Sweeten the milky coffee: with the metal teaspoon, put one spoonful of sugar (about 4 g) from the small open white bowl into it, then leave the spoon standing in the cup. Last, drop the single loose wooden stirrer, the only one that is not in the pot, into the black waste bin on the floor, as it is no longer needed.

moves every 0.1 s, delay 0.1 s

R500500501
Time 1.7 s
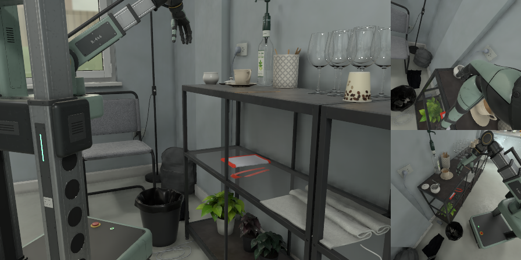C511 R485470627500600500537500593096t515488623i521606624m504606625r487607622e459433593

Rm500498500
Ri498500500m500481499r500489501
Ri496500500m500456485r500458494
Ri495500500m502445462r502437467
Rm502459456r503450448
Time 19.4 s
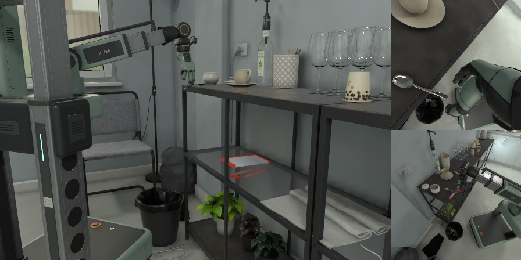C511 R492517635476582551543556430052t515514624i524579625m506583625r490540566e468466615

R502513486535502517500t500509500i500495500m500489500
R502515489535502516500t500502500i500495500m500495500
R502517494534502516500t500502500i500497500m500495500
R503518499533502515500i500498500m500499500
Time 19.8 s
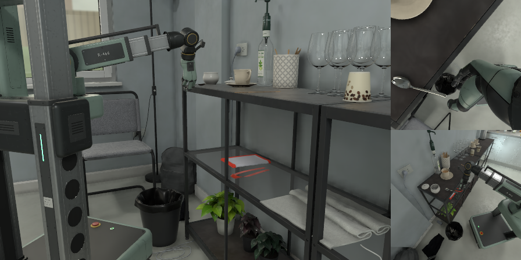C511 R491520631464553577529585456030t515525624i524570625m506570625r490540566e475474595

R504516508526502512500t500506499i500497499m500497499r500500498
R504513515518502508500t500502500i500499500m500498500r500500501
R503510521510501505500t500501500i500499500m500499500r500500501
R502507523t500504499i500497500m500498500r500500499
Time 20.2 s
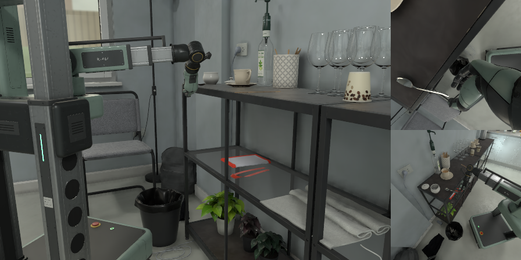C511 R492523633461522589515597483024t515528624i524566625m506568625r490540565e480487586

R501505521t499500500i500499500m501500500r499500500
R500503516t500499500i500501500r500500501
R499501510m500500501r500500501
hold
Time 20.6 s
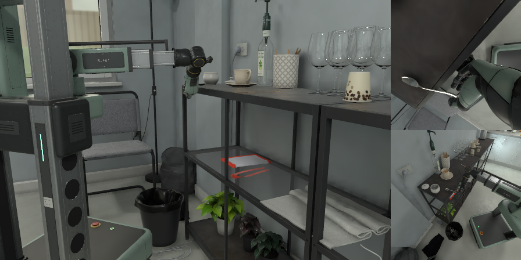C511 R493525639460517590513598487023t515528624i524565625m507567625r490540566e482490590

hold
R500500501
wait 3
Rt500501500i500499500m500497499
Rt500504500i500496500m500494499
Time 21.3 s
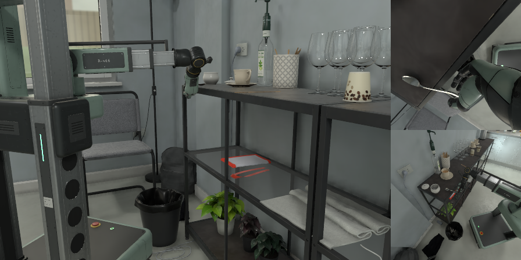C511 R493525640461517590513598487024t515527624i524567625m506567626r490540566e481491591

hold
Rt500504500i500496500m500495500
Rt500503500i500495500m500496500
Rt500503500m500496500
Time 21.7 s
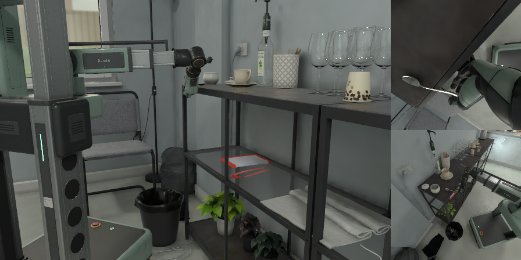C511 R493525640460517590513598487015t515531624i524562625m506560625r490540566e481491591

Rt500503500i500495500m500496500
Rt500503500i500495500m500496500
Rt500503500i500495500m500496500
Rt500503500i500495500m500495500
